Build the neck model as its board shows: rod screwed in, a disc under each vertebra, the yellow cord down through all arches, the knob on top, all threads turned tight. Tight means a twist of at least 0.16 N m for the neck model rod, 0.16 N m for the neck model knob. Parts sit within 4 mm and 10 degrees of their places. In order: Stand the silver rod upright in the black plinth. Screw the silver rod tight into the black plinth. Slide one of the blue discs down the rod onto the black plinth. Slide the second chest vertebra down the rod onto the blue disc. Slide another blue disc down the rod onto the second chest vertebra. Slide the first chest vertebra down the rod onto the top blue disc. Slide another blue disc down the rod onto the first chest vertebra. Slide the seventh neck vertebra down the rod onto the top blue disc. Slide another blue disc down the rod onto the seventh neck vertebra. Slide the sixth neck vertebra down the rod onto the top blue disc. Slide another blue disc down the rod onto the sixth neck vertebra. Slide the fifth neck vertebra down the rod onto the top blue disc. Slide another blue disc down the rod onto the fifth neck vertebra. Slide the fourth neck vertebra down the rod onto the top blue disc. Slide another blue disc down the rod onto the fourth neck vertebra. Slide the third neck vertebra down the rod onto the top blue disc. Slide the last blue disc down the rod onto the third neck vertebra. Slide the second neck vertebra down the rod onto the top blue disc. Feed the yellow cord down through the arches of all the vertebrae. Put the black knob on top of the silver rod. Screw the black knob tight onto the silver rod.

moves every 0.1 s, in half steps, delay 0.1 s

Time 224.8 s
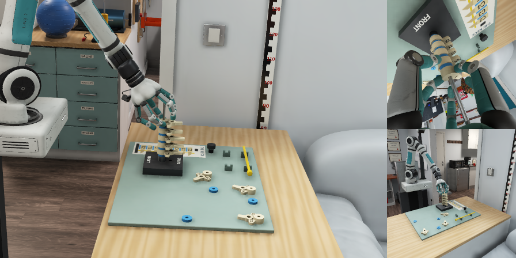C521 R483656682560580500580440500065t500455646i521493646m522531645r478531646l477493646e390530642

hold
hold
hold
Rt500498501i503499500m499499501l497499500
hold
hold
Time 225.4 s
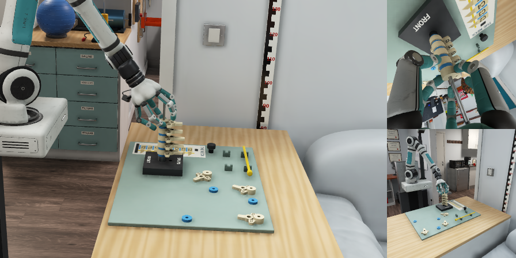C521 R483656682560580500580440500065t500454646i522492646m522530646r478531646l476492646e390531643

Rt500499500i503499500l497499500
Ri503499500m500501500
Rt500499500m501501500l497499500
Rt500499500i503500500
Rt500499500i503500500m501501500r500501501l497499500
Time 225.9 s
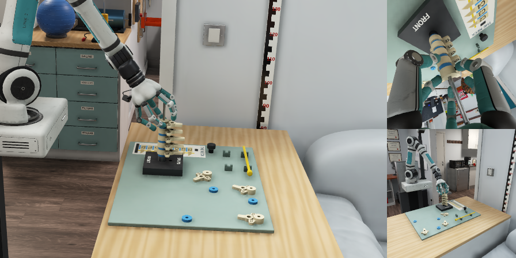C521 R483657682560580500580440500066t500452647i526491646m522531646r478531646l471491646e390531643

Rt500499500l497499500
Rt500499500i503499500l497499500
Ri503499500l496498500
Ri504499500l496498500
R498498498500500502500t500502500i507498500m499499500r501499500l496498500
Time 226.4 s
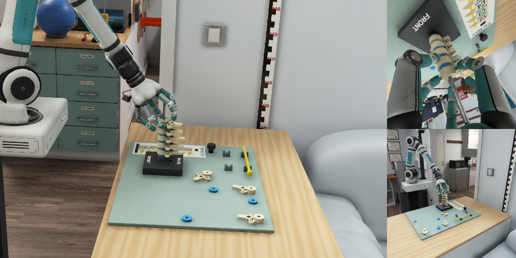C521 R483657682560580500580440500068t500451647i530490646m523531646r477532647l467489646e390531643

R490494496500500508500t500505500
R480490496500500516500t500509500
R476488498500500520500t500501500i500499500m499499500r501498500l501501500
R472488498500500524500t500503499i494502499m496494498r504494498l506502498
R470488496500500528500t500502500i500500501m500500501r500499500l500500501
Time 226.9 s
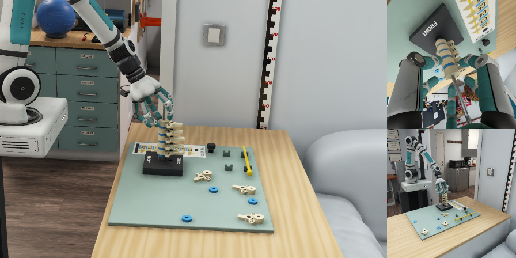C521 R479655682550586499586450500062t500457647i535489646m522530646r479530647l465489646e388530641

R468488494502500528500t500505500m501501500r499501500l499500500
R468488494502500528500m502503501l497499501
R466488494500500530500i498501499m499498499r501498499l502501499
R466488496500500530500t500502500i501500500m501501500r499501500l499500500
R464500467502500528500t500501500
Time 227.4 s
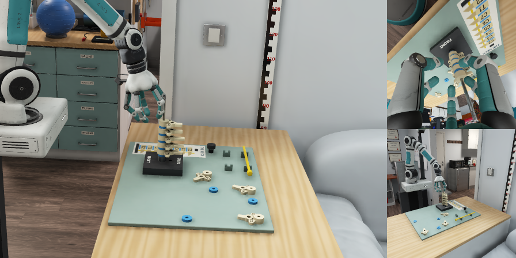C521 R469652681524597500597476500057t500462646i534489646m521529646r479529646l466489646e385530638

R459518425502500526500
R473536398500500520500
R502544392500498512500
R543548407500498508500
R581546429498500506500
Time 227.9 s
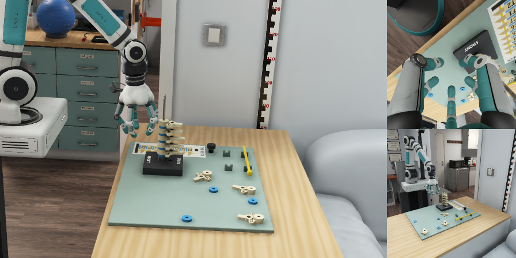C521 R467661658508600501600492500059t500462646i535489647m522530646r478530646l465489646e390530637

R607542447498500506500
R615536460498500504500
R618532468498500502500
R620528472498500502500
R622526476498500502500
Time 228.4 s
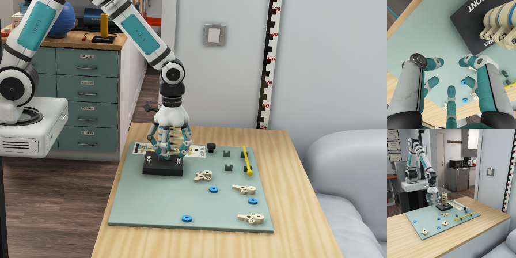C521 R497671647502600500600498500059t500462646i535489647m522530646r478530646l465489646e420540638

R622526478500498502500
R612534482
R596548483500500500500
R564554489
R530548494
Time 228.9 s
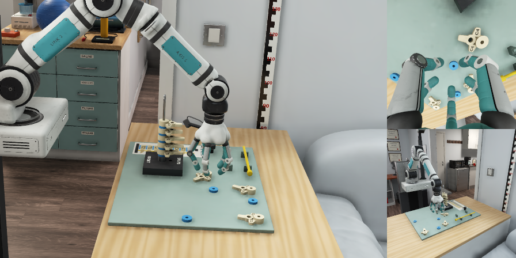C521 R524682642499600501600501501059t500462646i535489647m522530646r478530646l465489646e443558637

R506528498
R498510498
hold
R498498498500500500500
hold
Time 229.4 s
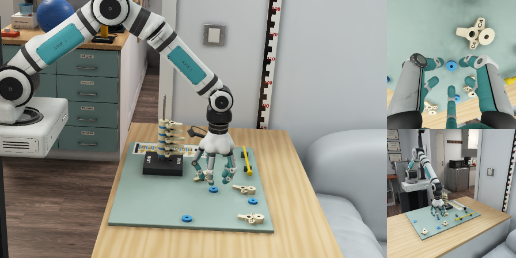C521 R525686642500600500600500501059t500462646i535489647m522530646r478530646l465489646e445560637

Ri499500500
R498506500t500503500i496501500m498497500r502498500l503501500
R498520500t500505500i495501500m497496500r502497500l504501500
R498532498i495501500
R498536498t500505500i495502500m497496500r502497500l504501500
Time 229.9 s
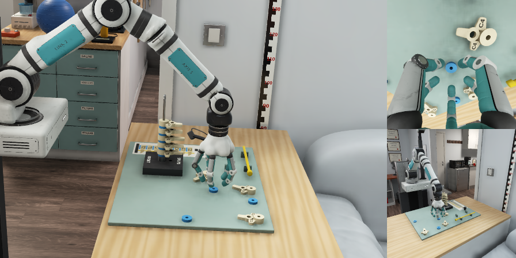C521 R525690642500600500600500501052t500466646i531490647m520527646r480528646l468490646e447562638

R498530498t500505500i495502500m497496500r502497500l504501500
R498520500i495502500r502497500l504501500
R498510498t500504500i495502500m497496500r502497500l504501500
R498502498t500504500i495502500m497496500r502497500l504501500
Rt500504500i495502500r502497500l504501500
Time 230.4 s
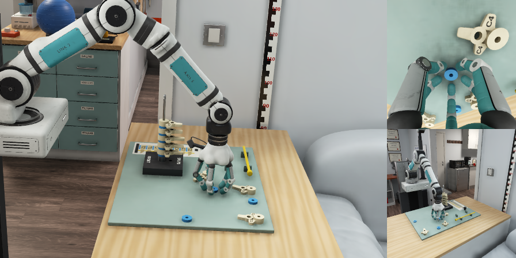C521 R525696642500600500600500501040t500473646i525492647m516522647r482524646l473491646e449565638

Rt500504500i495501500m497496500r502497500l504501500
Rt500504500i495501500m497496500r502497500l504502500
Rt500504500i495501500m497496500r502497500l504502500
Rt500505500i495502500m497496500r502497500l504502500
Rt500504500i495502500m497496500r502497500l504501500
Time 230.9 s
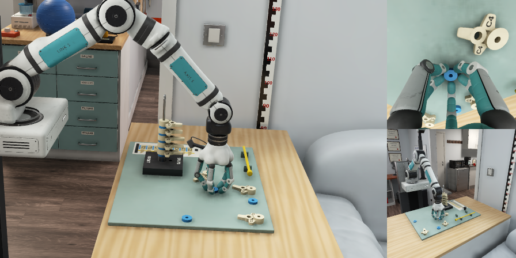C521 R525696642500600500600500501030t500478646i519494647m513517647r485521646l478493647e449565638

R498500498t500505500i499500499m497496500r502497500l500499500
Rt500499500i500500499m498498500r503497500
Rm500500499r503497500
Rt500502499i497501499m498498499r500499500l503501499
Rt500504499i497500499r499501500
hold
Rr500500499
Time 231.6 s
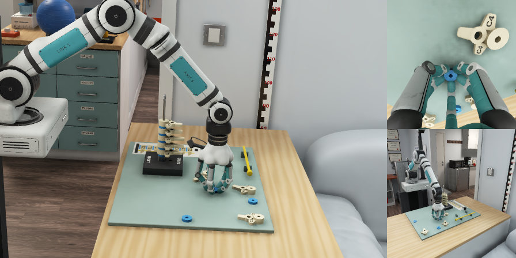C521 R525696642500600500600500501024t500481647i518495647m511515647r486518647l478493647e449565638

R498492498r501499499l503500499
R498476498i497500499
R496450500
R490422504
R476406520
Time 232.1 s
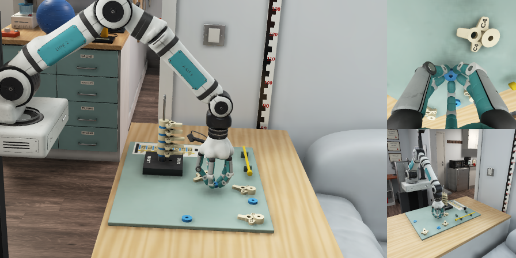C521 R525688643500600500600500501024t500481647i517495647m511516647r486518646l478493647e447562638

R455402539m499497498
R439406555
R435408559
R433410559
R433410559
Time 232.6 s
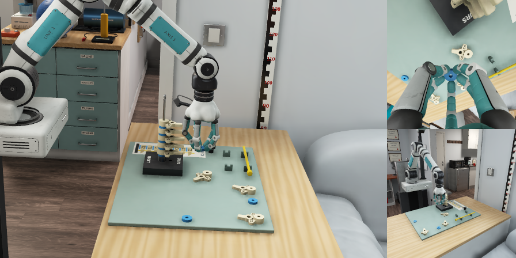C521 R512663655501600500600499501024t500481647i517495647m511515647r486518646l478493647e429546641

R433410559
R433410559
R433410559
R435408559
R437416557
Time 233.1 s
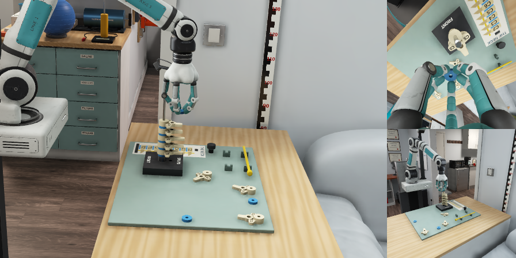C521 R492637673501600500600499501024t500481647i517495647m511515647r486518646l478493647e403533643

R441430553
R455462539
R474500522
R490516508
R498510502
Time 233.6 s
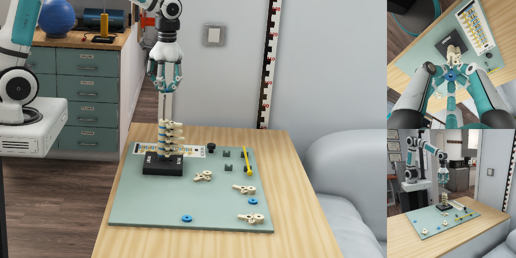C521 R483630682500600500600500501024t500481647i517495647m511515647r486518646l478493647e396531642

hold
Rm499499500
Ri499501500
Rt500502501i498501501m499499501r501499501l502501501
Rt500504501i497502501m498497501r502497501l504501501
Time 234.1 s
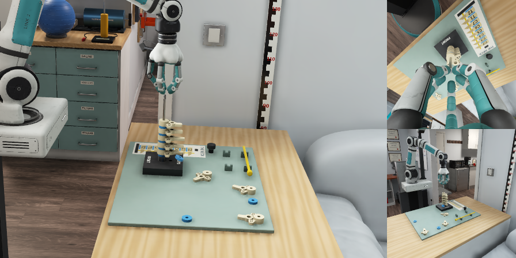C521 R483630682500600500600500501020t500484646i515495646m510513646r487517646l481493646e396531642

Rt500504500i496501500m497497500
Rt500506500i495502500m497496500r503496500l505502500
Rt500506500i495502500m496495500r504495500l506502500
Ri495502500l506502500
Rt500506499i492502501m496494500r504495499l506502499
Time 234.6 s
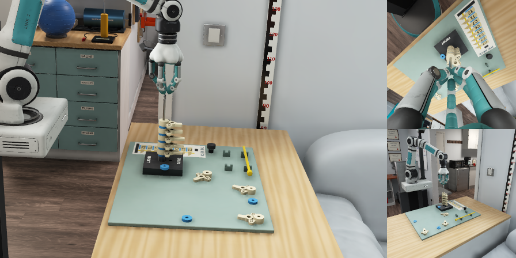C521 R483630682500600500600500501008t500490648i511497648m506510648r491512647l487496648e396531642

Rt500505499m496493501r503495499
R500492488500496500500t500497498i502499497m502501498r501499499l500500498
R506480474500488500500t500491500i509496499m505505498r498503500l496498499
R517476446500474500500t500490499i510496497m507507496r496506499l493498499
R527482414500456500500t500489500i511497498m508510498r495508500l491497500
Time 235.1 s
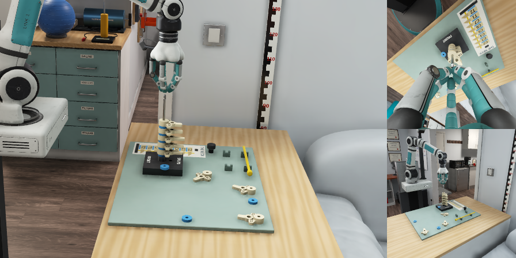C521 R485627677500600500599500511015t500483648i515495649m508512648r491512647l485495647e395531641

R527522412500456500500t500490499i510497498m507510499r494510500l489497500
R519578436500468500500t500490499i511497499m507510500r493510500l489496500
R510618466498480500500i508497500m505507500
R504628484t500496500
R500630494
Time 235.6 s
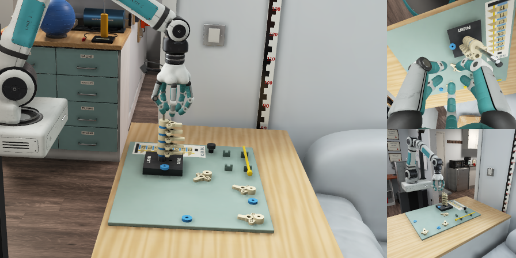C521 R490648663499600500593501536042t500471647i528491647m517524647r483524646l473491646e405534641

R498630496500500498500t500499500l499500500
R498626498
R496620498
R496598498
R496568498
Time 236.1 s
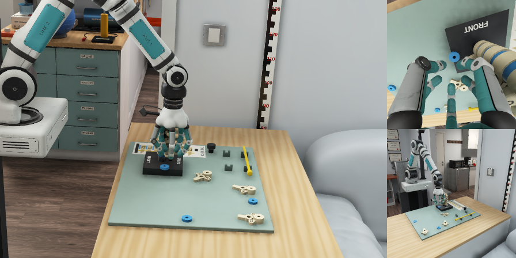C521 R490681662500600500593500536044t500470647i528491647m517524647r482524646l472491647e423543645

R498534498
R498510498
R498500498
hold
hold
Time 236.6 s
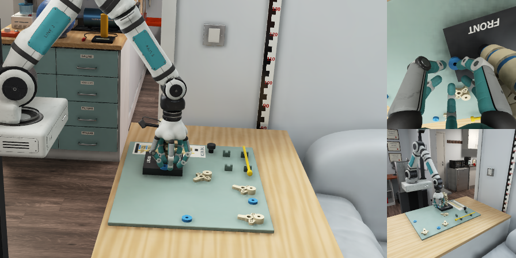C521 R490686662500600500593500536044t500470647i528491647m517524647r482524646l472491647e426545646

R498498496500502500500
R492496484500512500500t500496500i504499500m502503500r498503500l496499500
R484494474500528500500t500493500i507498500m504506500r496506500l493498500
R466494480500550500500t500490500i510497500m506508500r494508500l490497500
R448496491500564500500t500491500i509497500m506508500r494508500l491497500
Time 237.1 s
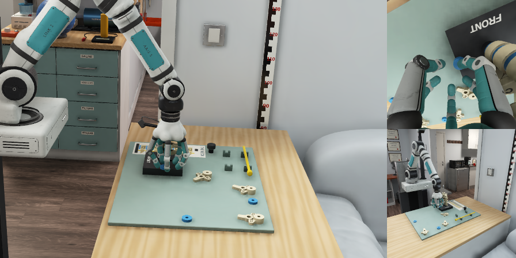C521 R486685659500600500599500516056t500464647i534489647m521529647r479529646l466489646e424543644

R446498505500558500500r496505500
R452500511500544500500
R468506512500526500500
R482508508502512500500
R490510502502504500500
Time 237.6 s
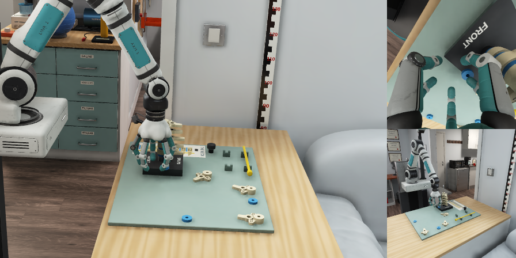C521 R476686661500600500598500481068t500458647i540487647m525534647r475534646l460487647e419540645

R496508498500502500500
R498504498
hold
hold
R494502498
R490502498
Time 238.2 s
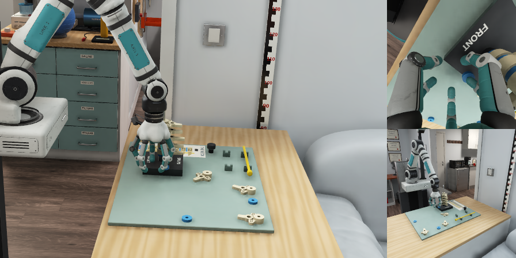C521 R476687661501600500598499480068t500458647i540487647m525534646r475534646l460487647e420541646

R484500498
R480500498
R474500498m500499501
R470500498
R468502498m500498501
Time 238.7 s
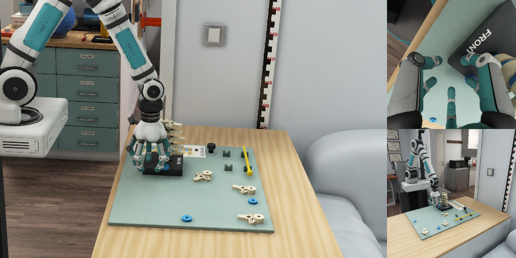C521 R472687662501600500598499480069t500458647i540487647m525535646r475534646l460487647e418540646

R468500500
R468498500m500499500
R470498498m500500499
R474498498
R478498498
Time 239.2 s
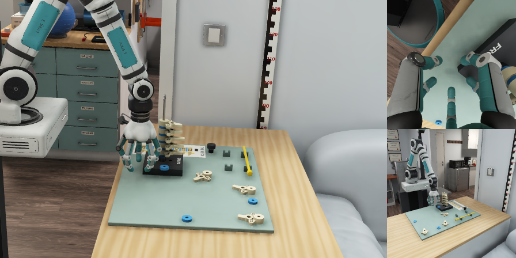C521 R464688662500600500598500480068t500458647i540487647m525533647r475534646l460487647e413537645

R484498500
R488498500
R494496498
R498492498
R498488498
